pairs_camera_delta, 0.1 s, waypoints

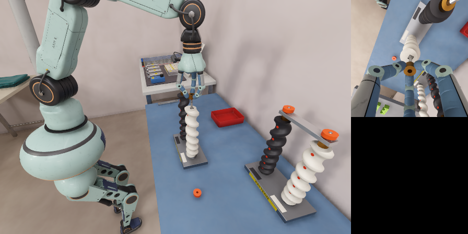R 59 -87 596, 4 84 55, 97 -15 17, 19, tips 0 -16 147, 16 9 146, -16 9 147. Base. Camera 619, -7 -83 -56

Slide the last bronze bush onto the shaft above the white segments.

position x=+0 y=+3 z=+2 grip=-15 thumb thumb_x=+0 thumb_y=+7 thumb_z=-3 index index_x=-7 index_y=-4 index_z=-3 middle middle_x=+8 middle_y=-5 middle_z=-4 | base forward=-1 left=-1 turn_left=+0.0
